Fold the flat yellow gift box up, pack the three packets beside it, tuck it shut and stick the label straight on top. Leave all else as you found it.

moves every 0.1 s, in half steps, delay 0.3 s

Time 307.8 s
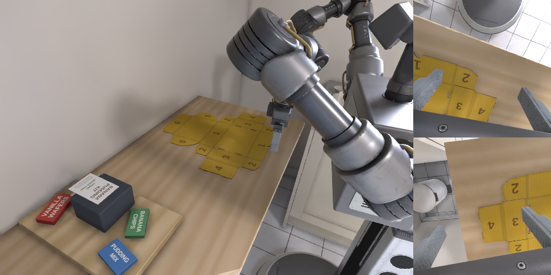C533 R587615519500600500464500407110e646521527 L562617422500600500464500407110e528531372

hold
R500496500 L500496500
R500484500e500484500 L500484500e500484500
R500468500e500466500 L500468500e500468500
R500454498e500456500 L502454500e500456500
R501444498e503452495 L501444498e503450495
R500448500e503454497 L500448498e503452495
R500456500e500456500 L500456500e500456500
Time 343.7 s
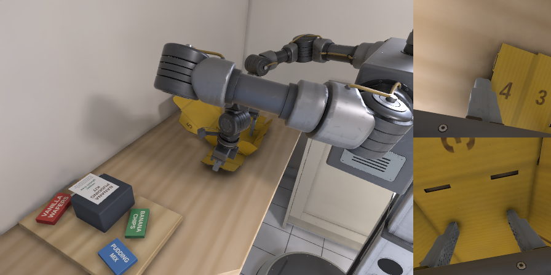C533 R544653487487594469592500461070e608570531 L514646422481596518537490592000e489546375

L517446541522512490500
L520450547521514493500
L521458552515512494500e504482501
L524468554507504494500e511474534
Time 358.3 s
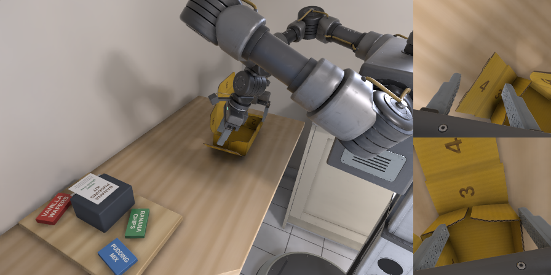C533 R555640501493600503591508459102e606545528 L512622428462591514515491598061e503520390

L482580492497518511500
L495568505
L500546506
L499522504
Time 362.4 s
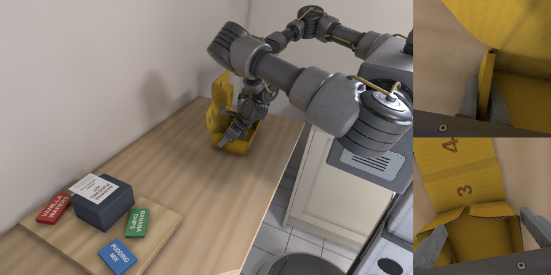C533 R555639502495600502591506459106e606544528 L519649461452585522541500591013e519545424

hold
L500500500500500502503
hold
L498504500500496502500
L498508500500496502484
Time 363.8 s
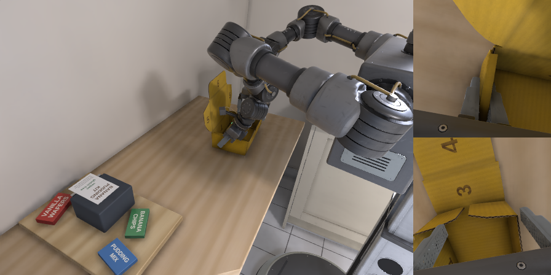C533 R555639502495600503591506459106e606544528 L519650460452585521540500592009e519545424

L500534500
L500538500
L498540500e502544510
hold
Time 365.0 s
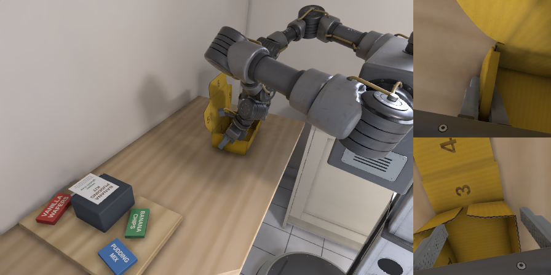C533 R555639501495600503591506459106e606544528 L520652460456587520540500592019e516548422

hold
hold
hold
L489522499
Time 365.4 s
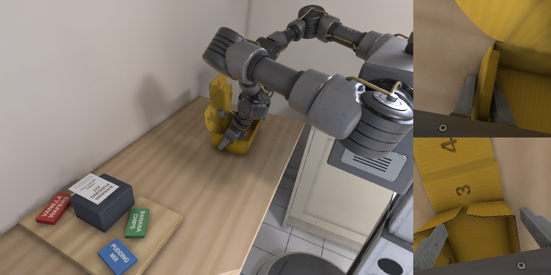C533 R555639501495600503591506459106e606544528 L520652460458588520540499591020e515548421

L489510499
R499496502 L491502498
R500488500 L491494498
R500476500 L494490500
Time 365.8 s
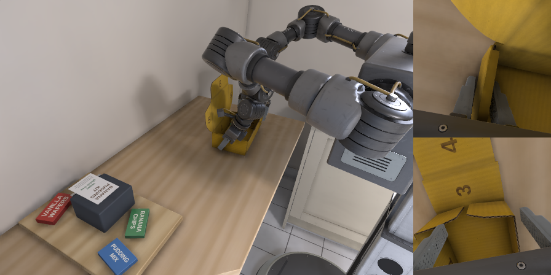C533 R555639502495600503591506459106e606544528 L520652460457588520540499591020e515547421

R500466500 L496488501
R500456500 L498492500
R502454500
R500470500
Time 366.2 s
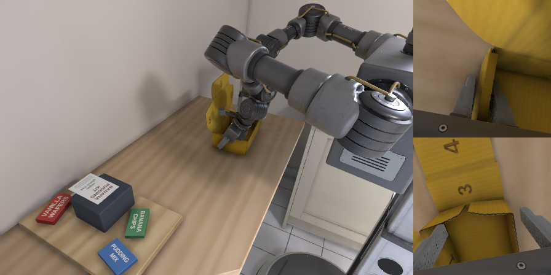C533 R555634502495600502591506459106e607541528 L519650460452585521540500592020e517546423

hold
hold
hold
hold
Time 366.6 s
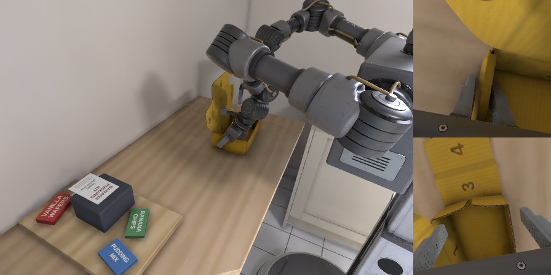C533 R555628502495600502591506459106e608537527 L519649460451584522540500592020e518546423

hold
R501502498 L501500498
L501500496
hold
hold
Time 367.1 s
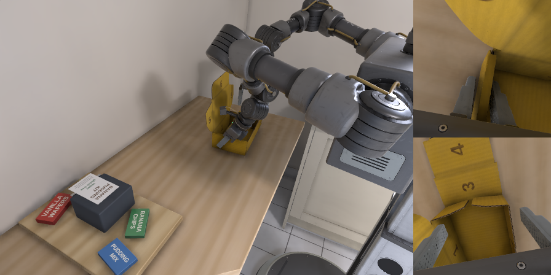C533 R555628502495600502591506459106e608537527 L519649460451584522540500592020e518546423

R502500500
R503500503500496500460 L500502500
R507498529498480500460 L500508500
R514498556496460501460 L500516500
R518498580494444501500 L500518502
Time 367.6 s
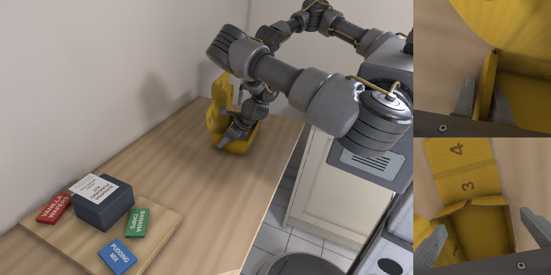C533 R555628502495600502591506460106e608537528 L519649460451584522540500592020e518546423

R521500590494436501460e552490528 L500518502
R522500596494432501460 L500516500
R521500592494432501460 L498516500501498504480
R519510582496430501460 L498514499
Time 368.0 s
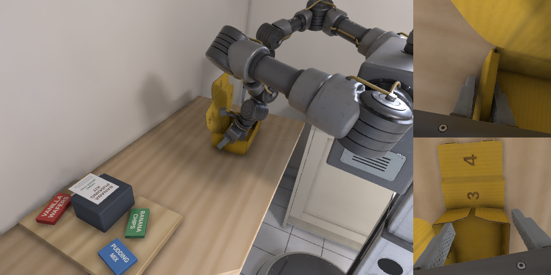C533 R558628514494600498599505489069e617536533 L519650460452585521540500592020e517547423

R515524568500430502460
R511540551504430501471e495526505
R507552537506432500500e488532503
R505560528508432500500e484540502
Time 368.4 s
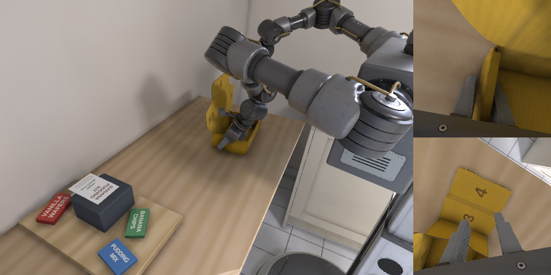C533 R563629531496600492593507537021e622536536 L520651460453586521540500592010e517547422

R502564522510434499500e482544501
R500568516510440499500e484550502
R501570512508450500500e486550501
R499562504504470501500
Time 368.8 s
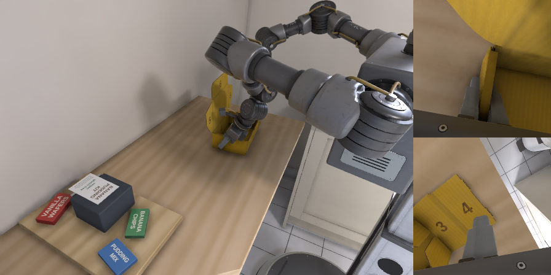C533 R564640539499600495565504576000e620544537 L520651460453586520539500592009e517547423

R498548499
R497528497
hold
R498506500
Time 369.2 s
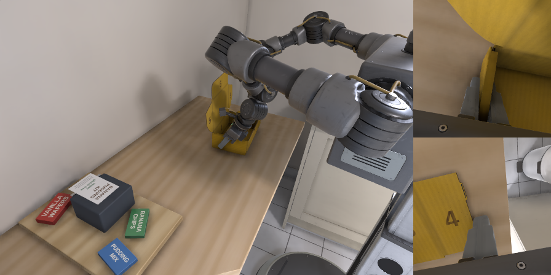C533 R565653541500600500539500592000e617553537 L520651460453586520539500592009e517547423

hold
R498506499
R491506496500490500500
R483506492500480500500
R483506490e493512498
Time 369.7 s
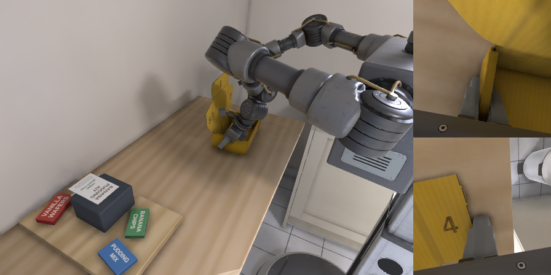C533 R564654540500600500539500592000e617553537 L520651460453586520539500592009e517547423

R487506491501494504500e505520503
R492506494503498514500e534510518
R493504496506498525500
R493504496508500531500
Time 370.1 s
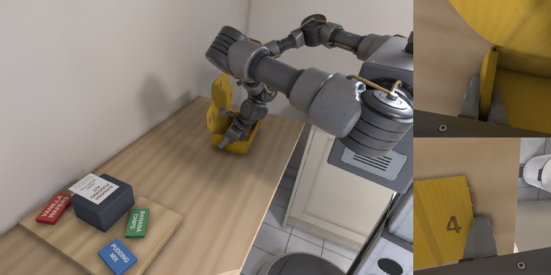C533 R563654540500600501531499595000e616554536 L520651460453586520539500592009e517547423

R492502494508504531500
R494500493503518522500
R496498493499532511500
R494490491495526503500
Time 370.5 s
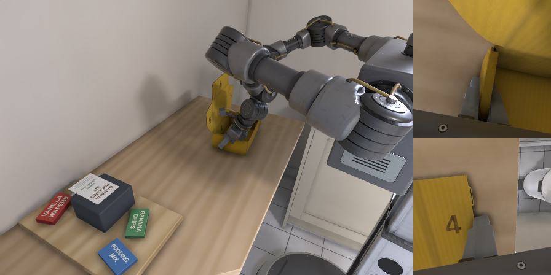C533 R563654540484598507531498595000e628555542 L520651460453586520539500592009e517548422

R494482491493510504500
R491470490489500505500
R492464485485496506500
R489454482482494509500
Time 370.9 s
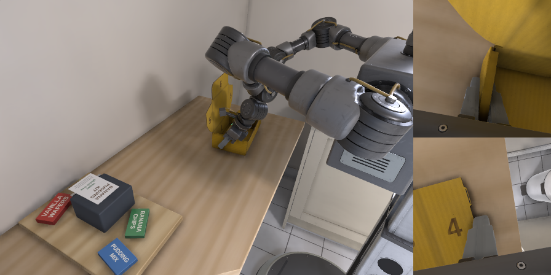C533 R563653539478597511546501589000e631555543 L520651459453586519539500592009e517548422

R486448477478490512500
R484444471476488512500
R483444465476488512500
R480446460480488509500
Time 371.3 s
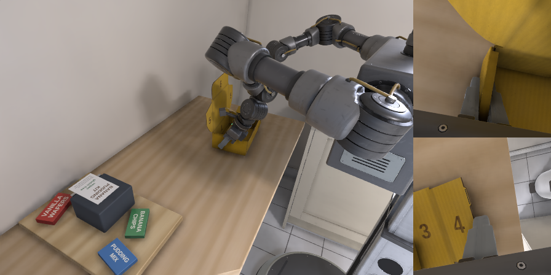C533 R562645537473596500543511590000e637552545 L520651459453586519539500592009e517548422

R477450456482488509500
R475458449485490506500e491484496
R474466447493494504500e484480494
R474474445503506503500
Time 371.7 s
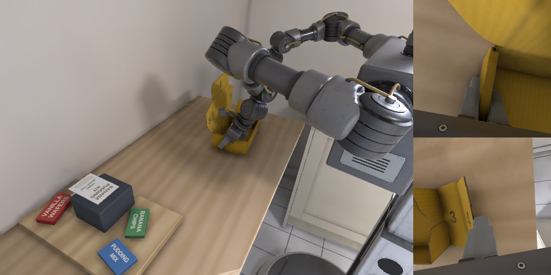C533 R559633530467593484534527590000e640549545 L520651459453586519539500592009e517548422

R474480447513518503510
R474484445525516500500
R474490447530508497528
R476496453532502494500
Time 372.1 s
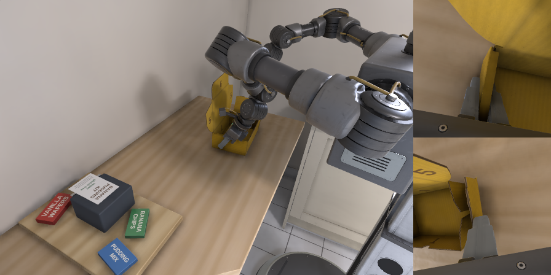C533 R554627519464592482533530589000e636545544 L520651459453586520539500592009e517547422

R481502464530500495533
R487512472524500496500
R488522478518500498519
R483534484511500501500
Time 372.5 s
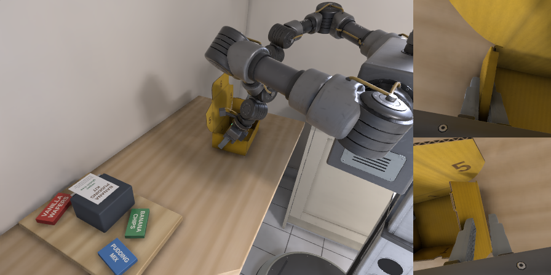C533 R550624509465594504539511592034e621539536 L520651460453586520539500592009e517547422

R476542487505500505500
R475550498504500509500
R475554508505500513492e488540501
R477552516505500513500
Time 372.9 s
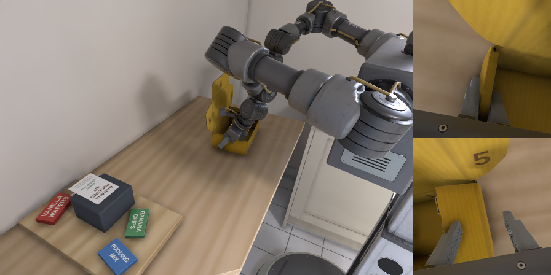C533 R547629504465593514539500592060e612541531 L520651459453586520539500592009e517548422

R478544518505500513473
R477538516505500513500
R478536518509502512500
R485544512517502504500
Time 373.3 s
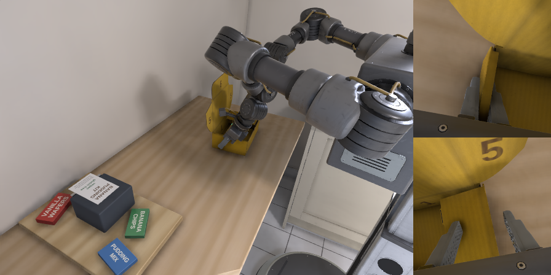C533 R542639505458589517538501592051e610549532 L520651459453586520539500592009e517548422

R493546504523500494495
R497532503517500494500
R501518506506500499485
R504514509494500501500
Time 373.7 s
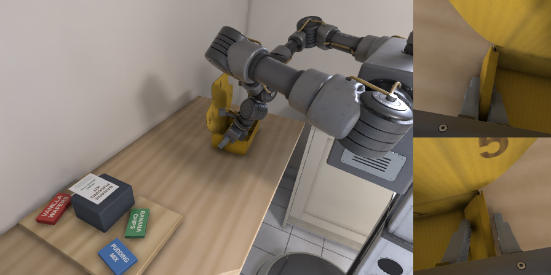C533 R539647507453585525539495592029e605556529 L520651460453586520539500592009e517547422

R504514509490500502500
R501516504492502500500
R500516502492502500500
R500516502
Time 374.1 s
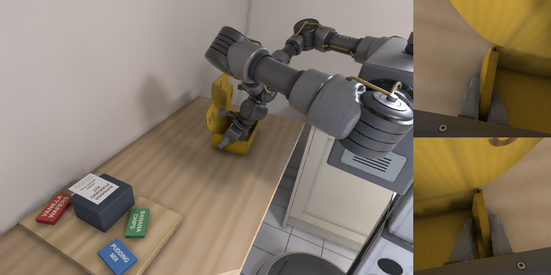C533 R539648508452584524538495592017e609557531 L520651459453586520539500592009e517548422

R501518504500500498492
R501516504501500498492
R501516506500500498492
R500516502500500498495
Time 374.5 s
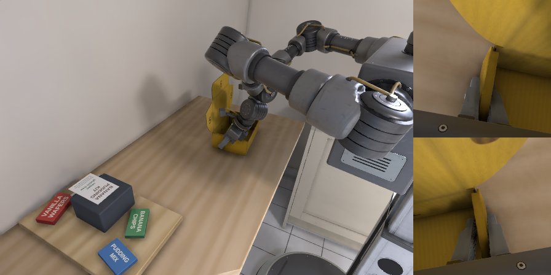C533 R539649508450584520539501592017e611559533 L520651459453586520539500592009e517548422

R500516500500500498495
hold
hold
R502522500500500498507
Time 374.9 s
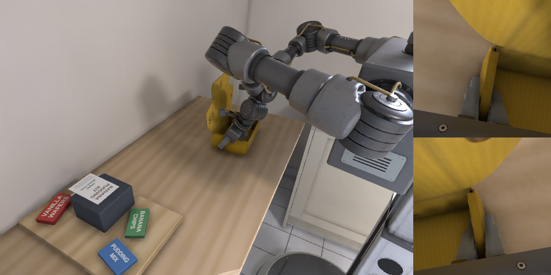C533 R539649508451584521539500592009e611559533 L520651459453586520539500592009e517548422

R504530499
R504536499
R504538499
R502540500
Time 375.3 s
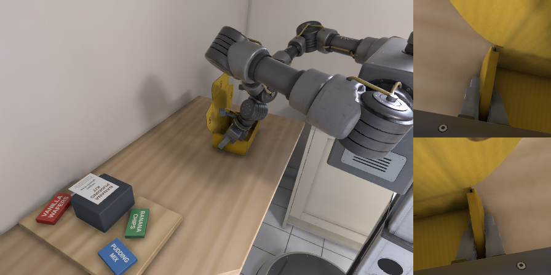C533 R539650508451585521539499592010e610559533 L520651459453586520539500592009e517548422

R500542500
R500540500
hold
R498538500502498508500
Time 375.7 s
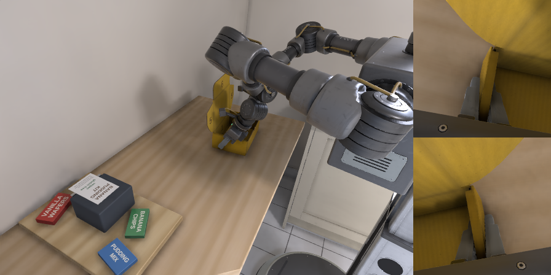C533 R540651508454586520539499592010e610560532 L520651459453586520539500592009e517548422

hold
hold
R499540502502500510511
R498542500
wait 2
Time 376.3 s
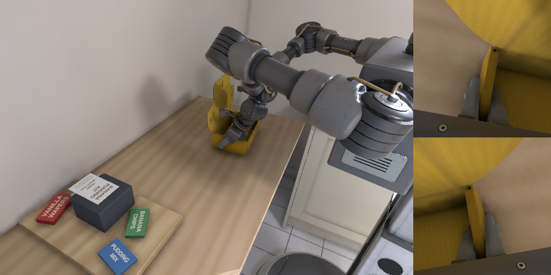C533 R540651508455587520539499592009e610560532 L520651459453586520539500592009e517548422

hold
hold
R495536503506498515500
hold
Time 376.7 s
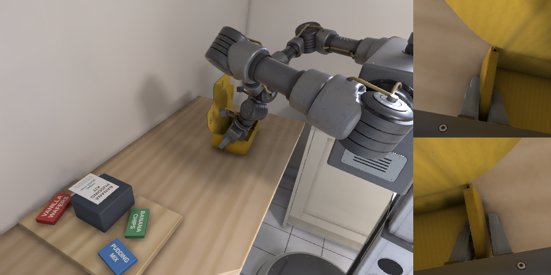C533 R540652508457588518539500592020e609560532 L520651459453586520539500592009e517548422

hold
R495512503 L495512503502502508517
R495494503e510498508 L497510503501502506521
R495490503 L502492500500502502500
R496494501505500513480 L511466493499502496500
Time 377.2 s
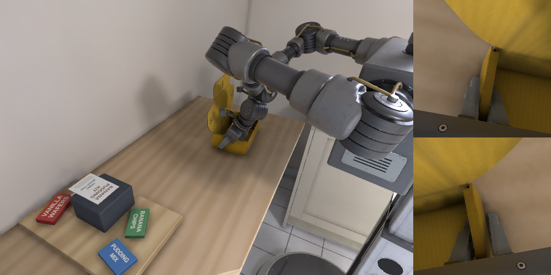C533 R540652508457589518539500592020e609560532 L520651459453586520539500592009e517548422

R498498500 L522432488495500489500
L530410480494498483539e491416465
L519408462495488479500e475414442
L500418442498478476500e459428420
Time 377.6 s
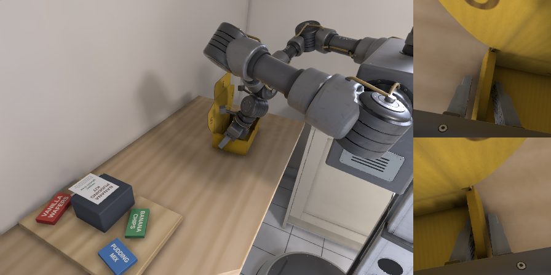C533 R540650508453586520539500592009e610558533 L522644458457589518540500592030e516541420

R500502500 L468444421502466477500e442454399
R496500499 L445472406505456480500e432478387
R473500501500502502500 L436486401508450482500e432494377
R449500501500504502500 L434490401508450482500e438500369
